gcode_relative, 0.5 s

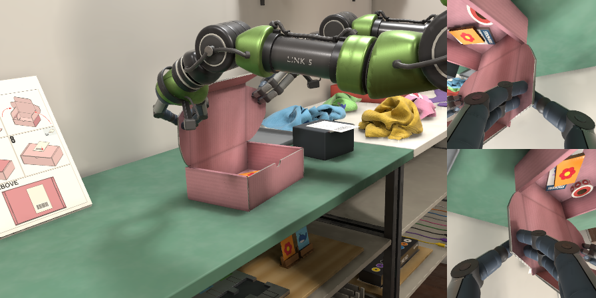R 531 -168 999, 57 52 -64, -67 74 0, 0, tips 0 -10 143, 12 2 144, -12 9 146. L 556 110 998, 46 -62 -64, 80 60 0, 0, tips 0 12 143, 12 -1 144, -12 -8 145. Base. Camera -4 892 1189, 50 -83 -26, -86 -50 -6

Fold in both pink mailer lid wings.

T1 G91 G1 X-17.1 Y29.3 Z-2.2 A2.9 B-3.5 C-20.1 S0.0
T1 M100 (index) 0.0 -0.9 -1.6
T2 G91 G1 X-22.9 Y-25.6 Z-2.0 A-3.4 B-2.8 C19.9 S0.0
T2 M100 (index) 0.0 1.0 -0.7
T2 M100 (middle) 0.0 -1.3 1.7
